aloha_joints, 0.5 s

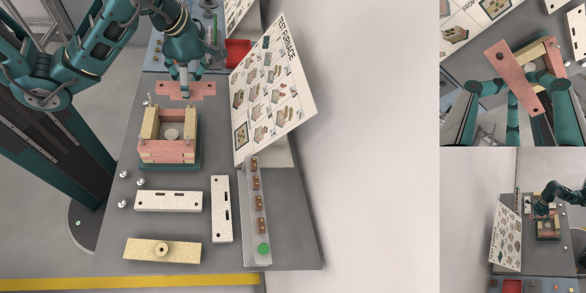R joints -51 6 128 10 -94 170, 293 284 218, -1 1 -100, -41 -91 0, 27, tips 0 -16 151, 29 17 153, -14 8 150. Torso joints 778. Base. Camera 587 -37 605, -26 47 -85, 83 56 5
[-0.885, 0.099, 2.233, 0.172, -1.646, 2.959, 0.18, 0.000, -0.016, 0.151, 0.029, 0.017, 0.153, -0.014, 0.008, 0.150, 0.778, 0.000, 0.000, 0.000]

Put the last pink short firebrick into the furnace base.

[-0.864, 0.109, 2.212, 0.188, -1.643, 2.945, 0.08, 0.000, -0.008, 0.148, 0.011, 0.007, 0.146, -0.006, 0.003, 0.146, 0.778, -0.067, 0.000, 0.000]
